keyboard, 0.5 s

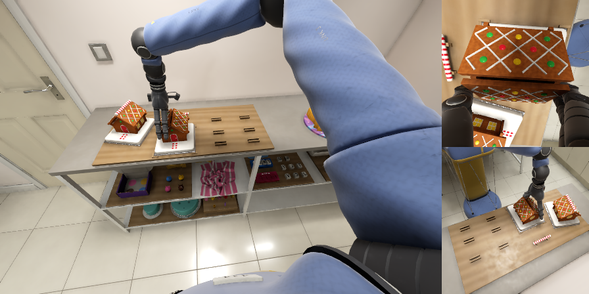R -278 498 652, -9 100 -1, 13 0 -99, 152, tips 0 -94 177, 15 95 177, -15 90 178. Base. Camera 614, 0 72 70, 100 0 0

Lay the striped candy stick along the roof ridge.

> d5 r47 s1 thumb 0 2 1 index 0 -3 1
